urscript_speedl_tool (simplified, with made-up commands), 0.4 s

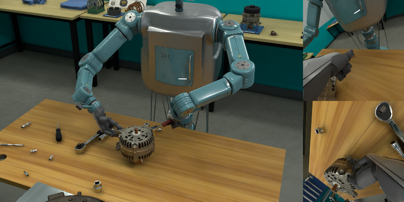R -143 828 1255, 87 -1 -49, 1 100 0, 7, tips 18 38 122, 22 67 126, 4 53 121. L 105 857 1265, 16 99 2, 50 -7 -86, 0, tips 54 -100 78, 24 -43 56, 5 -40 53. Base. Camera 958, -1 48 87, 100 1 0

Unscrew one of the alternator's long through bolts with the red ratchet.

right: speedl(in_tool([0.000, 0.000, 0.000, 0.00, 0.00, 0.00]), a=5)
right: rq_move(254)
right: set_thumb([0.000, 0.000, 0.000])
right: set_index([0.000, 0.000, 0.000])
right: set_middle([0.000, 0.000, 0.000])
left: speedl(in_tool([-0.067, -0.196, -0.021, 0.22, 0.09, -1.72]), a=5)
left: rq_move(255)
left: set_thumb([0.000, 0.000, 0.000])
left: set_index([0.000, 0.000, 0.000])
left: set_middle([0.000, 0.000, 0.000])
set_base([0.000, 0.000, 0.000])
